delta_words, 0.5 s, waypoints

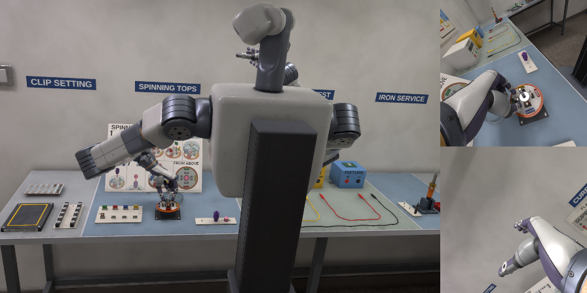R 107 164 1480, -92 -11 39, 40 -8 91, 96, tips 15 -12 123, 21 106 124, 4 106 125, -13 107 122, -28 104 102. L -150 730 1320, 11 96 -26, -97 5 -22, 11, tips 15 -28 125, 15 -65 125, 7 -44 74, -10 -40 66, -21 -39 59. Base. Camera 1594, 3 35 94, 100 -8 0

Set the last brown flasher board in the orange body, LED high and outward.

R right 0 L left 40 up 30 near 20 tipnear 1 ccw 30 tipright 1 close 1t500501500i500501500m500500500r500500499l500500499 B500500500
